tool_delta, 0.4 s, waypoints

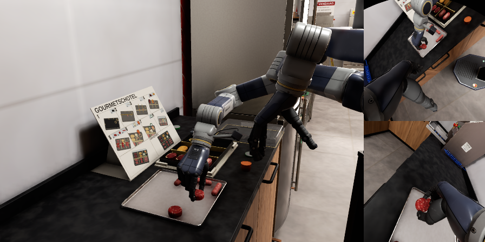R 32 482 776, 0 100 0, -51 0 -86, 21, tips 15 21 124, 15 72 125, 6 44 69, -10 41 62, -21 40 56. L 225 277 621, 32 93 -20, 79 -37 -48, 96, tips 15 12 123, 21 -106 124, 4 -106 125, -13 -107 122, -28 -104 102. Base. Camera 549, -1 31 95, 100 3 0

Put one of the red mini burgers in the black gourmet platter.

R443366500500500497486t500503500i500496499m500500500r500500500l500500500 L501499500500500500500 B500500500
